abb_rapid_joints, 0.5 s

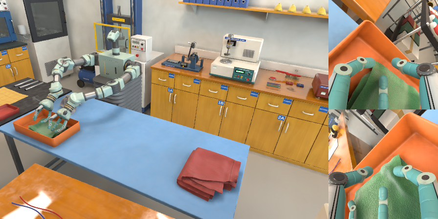R joints 98 8 -125 59 -139 39 60, 818 -74 79, 83 7 -55, -51 -26 -82, 44, tips 0 -30 146, 26 15 147, -26 15 147. L joints 86 11 -97 49 -147 47 34, 839 95 72, 83 -6 -55, 52 -25 81, 35, tips 0 26 147, 22 -13 147, -22 -13 146. Torso joints 247. Base. Camera 1616 1232 940, -79 -36 -50, -45 89 5
T_ROB_R: MoveAbsJ [98.4,8.4,-124.9,58.5,-138.6,39.4,60.1], vmax, fine, tool0;
T_ROB_R: g_MoveTo 43.8;
T_ROB_R: Set_thumb [0.0,-29.8,146.4];
T_ROB_R: Set_index [25.9,14.9,146.6];
T_ROB_R: Set_middle [-26.0,15.0,146.6];
T_ROB_L: MoveAbsJ [86.1,11.1,-96.6,49.5,-146.9,47.0,34.5], vmax, fine, tool0;
T_ROB_L: g_MoveTo 35.4;
T_ROB_L: Set_thumb [0.0,25.9,146.6];
T_ROB_L: Set_index [22.2,-13.1,146.8];
T_ROB_L: Set_middle [-22.1,-12.6,146.5];
Set_torso [247.2];
Set_base [0.0,0.0,0.0];

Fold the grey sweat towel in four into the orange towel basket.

T_ROB_R: MoveAbsJ [103.4,9.2,-124.8,60.4,-125.0,42.1,48.6], vmax, fine, tool0;
T_ROB_R: g_MoveTo 43.9;
T_ROB_R: Set_thumb [0.0,-29.4,146.4];
T_ROB_R: Set_index [25.6,14.5,146.6];
T_ROB_R: Set_middle [-25.6,14.7,146.5];
T_ROB_L: MoveAbsJ [91.0,13.3,-97.1,54.9,-140.5,54.4,28.8], vmax, fine, tool0;
T_ROB_L: g_MoveTo 37.3;
T_ROB_L: Set_thumb [0.0,26.5,146.6];
T_ROB_L: Set_index [23.0,-13.0,146.7];
T_ROB_L: Set_middle [-22.6,-13.1,146.4];
Set_base [0.0,-0.1,0.0];
